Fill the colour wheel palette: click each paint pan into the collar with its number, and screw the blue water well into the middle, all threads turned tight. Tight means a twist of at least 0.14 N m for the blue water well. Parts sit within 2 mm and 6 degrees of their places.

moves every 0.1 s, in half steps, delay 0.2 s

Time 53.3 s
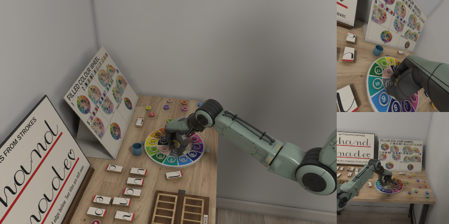C536 R510694462500600500437500578008t520537648i521574649m508554576r486551567e600644388

Rt500499500i500499500
R500500500i500501500
Rt500499500
R502500499
R502494499t500499500i500500499
R501476502t500495500i499504500m500500501r500500501
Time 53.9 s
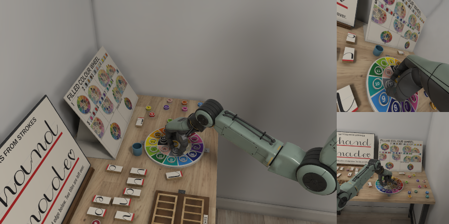C536 R510694462500600500437500578012t520535648i521576649m508554576r486551567e600644389

R505456506t500491500i499508500m500501504r500498505
R522446523500506500500t500494500m500499508r500499506
R541448545500516500500t500498500i500504500m500499505r500499506
R556468563500530500500i500500501m500499507r500499506
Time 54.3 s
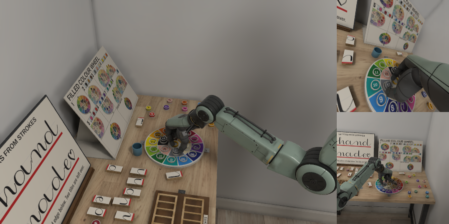C536 R511687463500600500438500578021t520529648i520582649m508554579r486550570e600644389

R565490574500544500500m500498505r500499506
R569500576500550500500r500499504
R570500578500552500500m500500503
R568500579499552498500
